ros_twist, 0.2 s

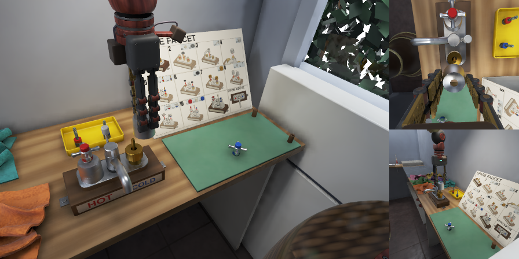R 484 264 1050, 1 -1 -100, 93 36 0, 47. Camera 57 256 1350, 76 -20 -62, -19 -98 9

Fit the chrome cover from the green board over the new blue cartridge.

twist: {linear: {x: -0.021, y: 0.082, z: -0.036}, angular: {x: 0.00, y: 0.00, z: 0.00}}
gripper: {position: 0.041}
